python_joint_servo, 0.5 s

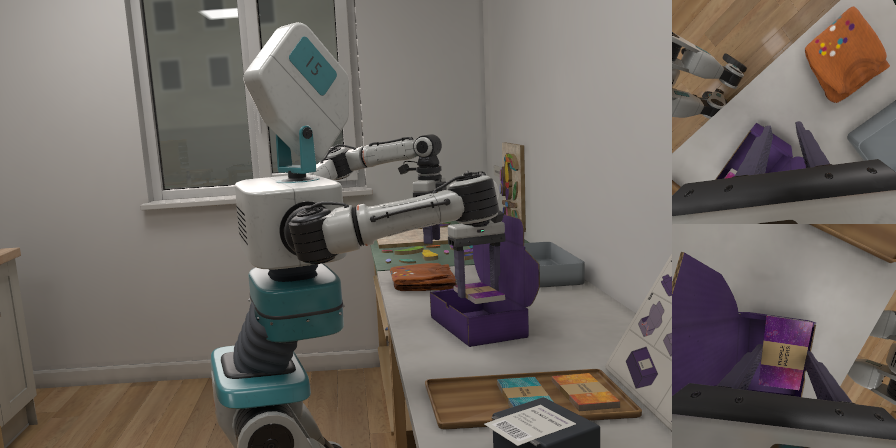R joints 100 20 -96 87 100 -88 -22, 484 -63 117, 0 0 -100, -100 4 0, 76. L joints 110 41 -96 91 105 -97 4, 486 210 202, 0 0 -100, 73 68 0, 44. Torso joints 309. Base. Camera -211 -1413 559, 25 95 -17, 96 -26 -7
right.servo_j([1.749, 0.348, -1.684, 1.512, 1.739, -1.534, -0.379])
right.gripper.move(0.076)
left.servo_j([1.926, 0.709, -1.672, 1.597, 1.840, -1.695, 0.071])
left.gripper.move(0.044)
torso.move(0.309)
base.move(0.000, 0.000, 0.000)

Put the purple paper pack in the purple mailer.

right.servo_j([1.599, 0.156, -1.739, 1.318, 1.633, -1.413, -0.378])
right.gripper.move(0.071)
left.servo_j([1.928, 0.709, -1.671, 1.596, 1.842, -1.696, 0.071])
